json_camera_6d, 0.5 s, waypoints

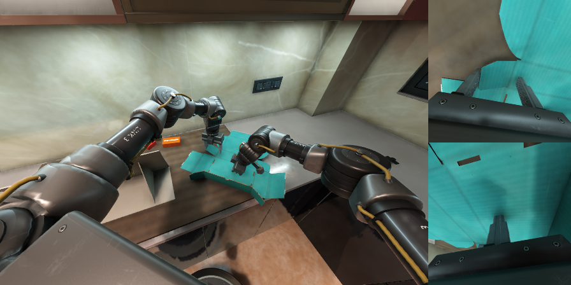R 104 134 731, -20 49 85, -38 76 -53, 0. L -4 41 824, 2 75 66, 93 23 -29, 72. Base. Head 22 42. Camera 616, 0 -75 -67
{"right": {"position": [0.104, 0.134, 0.731], "rotation": [0.905, 0.425, -0.030, -0.376, 0.762, -0.527], "gripper": 0.000}, "left": {"position": [-0.004, 0.041, 0.824], "rotation": [0.367, -0.624, 0.690, 0.930, 0.228, -0.288], "gripper": 0.072}, "base": [0.000, 0.000, 0.000], "head": [0.384, 0.732]}

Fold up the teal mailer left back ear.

{"right": {"position": [0.095, 0.144, 0.743], "rotation": [0.900, 0.435, -0.013, -0.373, 0.755, -0.539], "gripper": 0.000}, "left": {"position": [0.023, 0.019, 0.806], "rotation": [0.375, -0.619, 0.691, 0.927, 0.245, -0.284], "gripper": 0.070}, "base": [0.000, 0.000, 0.000], "head": [0.383, 0.732]}
